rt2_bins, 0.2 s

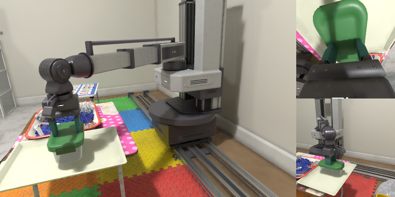R 636 493 91, 0 0 -100, 100 1 0, 55. Camera 543 1091 345, -27 -92 -29, -95 29 -5

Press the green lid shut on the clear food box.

0 127 128 128 128 128 128 91
